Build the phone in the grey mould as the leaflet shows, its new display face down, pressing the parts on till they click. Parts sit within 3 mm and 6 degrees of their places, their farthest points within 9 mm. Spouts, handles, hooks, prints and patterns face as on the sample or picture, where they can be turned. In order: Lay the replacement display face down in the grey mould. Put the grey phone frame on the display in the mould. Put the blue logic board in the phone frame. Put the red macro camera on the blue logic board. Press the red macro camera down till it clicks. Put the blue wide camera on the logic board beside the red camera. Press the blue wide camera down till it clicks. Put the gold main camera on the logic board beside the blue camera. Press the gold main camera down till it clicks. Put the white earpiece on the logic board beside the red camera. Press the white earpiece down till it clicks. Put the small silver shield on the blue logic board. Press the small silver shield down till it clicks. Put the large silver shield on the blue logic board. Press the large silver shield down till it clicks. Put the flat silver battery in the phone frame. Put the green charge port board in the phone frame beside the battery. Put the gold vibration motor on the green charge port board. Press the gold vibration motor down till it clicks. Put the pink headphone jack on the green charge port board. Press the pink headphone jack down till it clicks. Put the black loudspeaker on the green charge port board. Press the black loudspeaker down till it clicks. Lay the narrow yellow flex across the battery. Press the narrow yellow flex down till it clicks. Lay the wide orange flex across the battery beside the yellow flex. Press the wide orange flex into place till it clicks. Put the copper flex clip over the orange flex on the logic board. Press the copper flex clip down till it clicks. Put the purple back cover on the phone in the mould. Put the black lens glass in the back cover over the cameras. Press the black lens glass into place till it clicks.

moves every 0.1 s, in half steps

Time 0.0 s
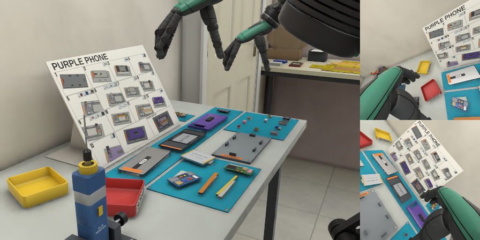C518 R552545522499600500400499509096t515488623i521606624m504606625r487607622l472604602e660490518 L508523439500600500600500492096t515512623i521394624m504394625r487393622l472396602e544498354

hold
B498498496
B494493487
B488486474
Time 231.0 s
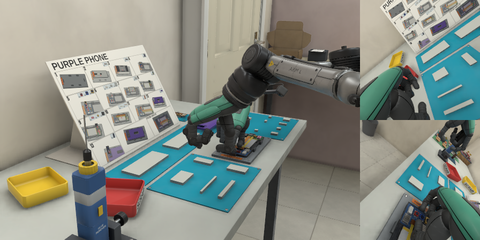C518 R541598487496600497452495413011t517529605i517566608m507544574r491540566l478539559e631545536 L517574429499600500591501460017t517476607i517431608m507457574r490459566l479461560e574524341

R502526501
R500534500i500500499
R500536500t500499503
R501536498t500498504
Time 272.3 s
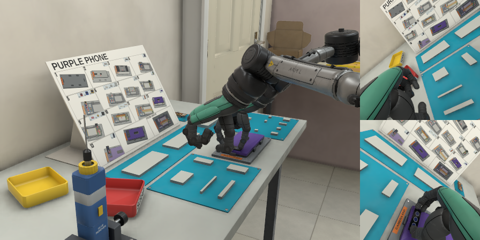C518 R538592488498600500415499552039t515520625i523573626m506574625r490541561l479539556e624531532 L517574429500600500591500460017t517476607i517431608m507457574r490459566l479461560e574524341

R500500500t501496500m500504500
Rt500498500r500500504
hold
hold
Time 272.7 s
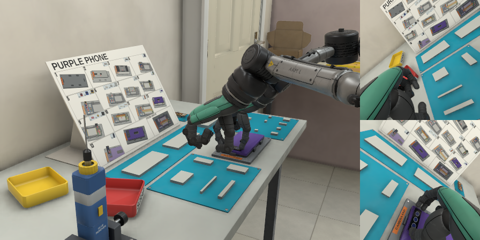C518 R538592488498600500415499552045t515517625i524576625m506577625r490540566l479539559e624531532 L517574429500600500591500460017t517476607i517431608m507457574r490459566l479461560e574524341

hold
R500496500
R500494500t500504500i500497500m500497500
R502492501500498500500t500506500i500491500m500492500
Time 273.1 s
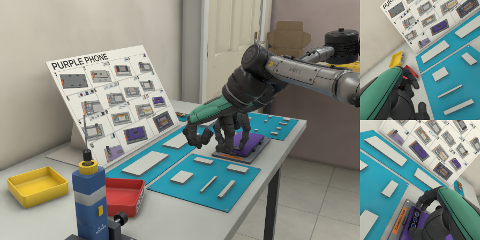C518 R538591488498600500415499552041t515519625i524575625m506575625r490540566l479539560e624531532 L517574429500600500591500460017t517476607i517431608m507457574r490459566l479461560e574524341

R504494501t500506500i500495500m500490500
R504498501500498500500t500505500i500495500m500495500
R502500501t500505500i500496500m500496500
Rt500503499i500497499m500499499
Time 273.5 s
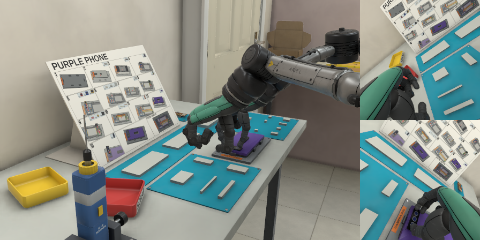C518 R538591488499600500414499551027t515525625i524568626m506567625r490540566l479539560e624531533 L517574429500600500591500460017t517476607i517431608m507457574r490459566l479461560e574524341

Rt501510498i499494499m500495499r500500498l500500498
R500500500t500503499i500499500m500499500r501500500l500499500
Rt500509498i499496499m500496499r500500499l500500499
R500504500t499496501i500502501m500502501r500500501l500500501
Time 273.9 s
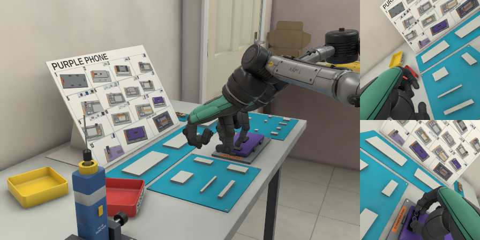C518 R538591488499600500414499551016t516533623i523564625m506564624r490540565l478539559e624531533 L517574429500600500591500460017t517476607i517431608m507457574r490459566l479461560e574524341

R500506500
R500512500
R501516498
R503524499i501501500
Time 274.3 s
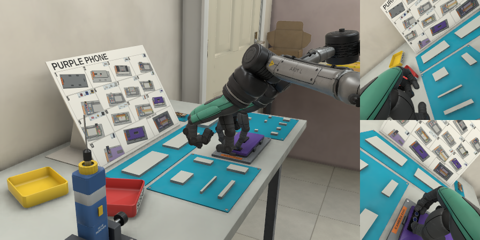C518 R538592488498600500414498551022t515529624i523565625m506566625r490540566l478539559e624532532 L517573429499600500591501460017t517476607i517431608m507457574r490459566l479461560e574524341

R503530499
Rt501497501
R500526500
R500514500e498496499
